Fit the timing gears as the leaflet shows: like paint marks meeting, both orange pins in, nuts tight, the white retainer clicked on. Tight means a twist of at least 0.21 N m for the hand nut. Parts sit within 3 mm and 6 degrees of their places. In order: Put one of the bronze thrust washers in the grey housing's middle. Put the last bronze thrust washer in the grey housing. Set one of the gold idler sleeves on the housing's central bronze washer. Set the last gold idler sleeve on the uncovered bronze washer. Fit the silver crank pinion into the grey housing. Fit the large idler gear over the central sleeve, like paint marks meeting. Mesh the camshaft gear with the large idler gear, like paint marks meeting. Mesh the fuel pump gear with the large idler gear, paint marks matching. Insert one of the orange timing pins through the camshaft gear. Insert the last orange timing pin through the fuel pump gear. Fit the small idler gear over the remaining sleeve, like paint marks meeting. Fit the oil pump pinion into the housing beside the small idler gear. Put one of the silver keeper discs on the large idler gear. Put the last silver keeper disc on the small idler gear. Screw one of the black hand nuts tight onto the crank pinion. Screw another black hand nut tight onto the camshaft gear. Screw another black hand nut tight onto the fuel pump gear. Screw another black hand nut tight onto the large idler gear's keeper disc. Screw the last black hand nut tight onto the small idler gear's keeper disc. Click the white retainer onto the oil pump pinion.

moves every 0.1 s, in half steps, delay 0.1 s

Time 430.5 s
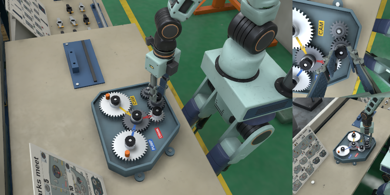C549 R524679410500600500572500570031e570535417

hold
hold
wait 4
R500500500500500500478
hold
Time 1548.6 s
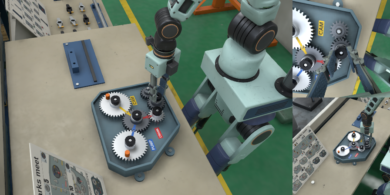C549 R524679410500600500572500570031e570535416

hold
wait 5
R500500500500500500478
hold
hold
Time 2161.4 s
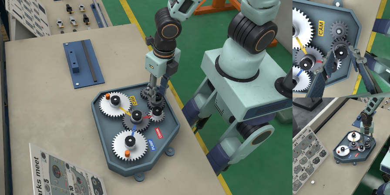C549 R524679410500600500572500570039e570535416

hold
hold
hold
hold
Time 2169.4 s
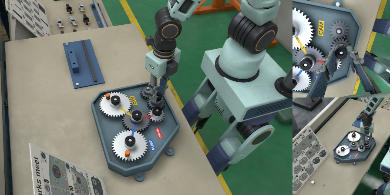C549 R524679410500600500572500570031e570535416

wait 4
R500500500500500500514
R500500500500500500509
hold
hold
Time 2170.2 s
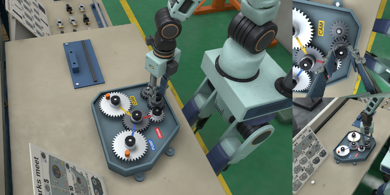C549 R524679410500600500572500570043e570535416

hold
hold
hold
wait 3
R500500500500500500478
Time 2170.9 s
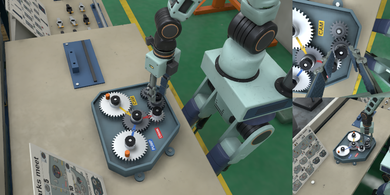C549 R524679410500600500572500570040e570535416

hold
hold
hold
hold
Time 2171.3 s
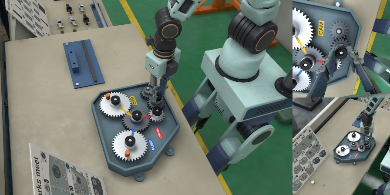C549 R524679410500600500572500570032e570535416

hold
hold
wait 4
R500500500500500500514
R500500500500500500509
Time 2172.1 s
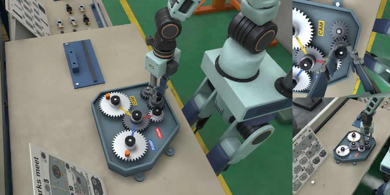C549 R524679410500600500572500570031e570535416

hold
hold
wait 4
R500500500500500500478
hold
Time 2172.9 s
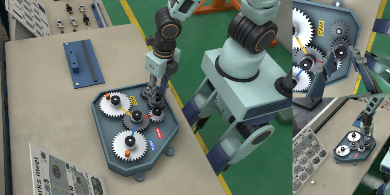C549 R524679410500600500572500570040e570535416

hold
hold
hold
hold
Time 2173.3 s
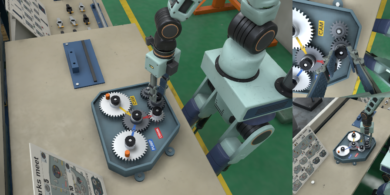C549 R524679410500600500572500570032e570535416

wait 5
R500500500500500500515
R500500500500500500509
hold
hold
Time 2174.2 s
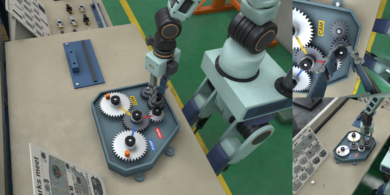C549 R524679410500600500572500570037e570535416

hold
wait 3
R500500500500500500478
hold
hold
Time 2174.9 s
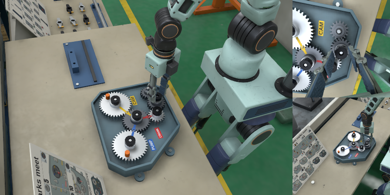C549 R524679410500600500572500570037e570535416

hold
hold
hold
hold
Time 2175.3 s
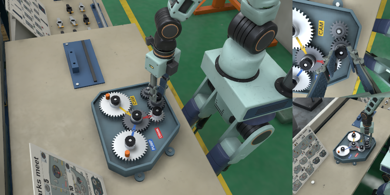C549 R524679410500600500572500570031e570535416

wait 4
R500500500500500500514
R500500500500500500509
hold
hold
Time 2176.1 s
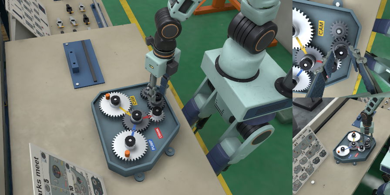C549 R524679410500600500572500570040e570535416

hold
hold
hold
hold
R500500500500500500478
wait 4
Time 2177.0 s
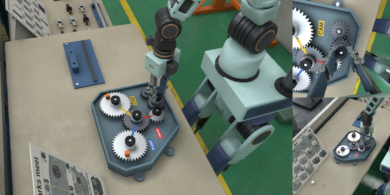C549 R524679410500600500572500570032e570535416

hold
hold
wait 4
R500500500500500500515
R500500500500500500509
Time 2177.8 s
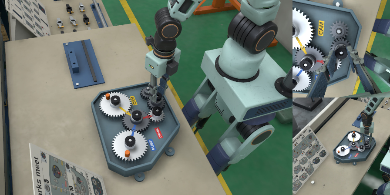C549 R524679410500600500572500570031e570535416

hold
hold
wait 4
R500500500500500500478
hold
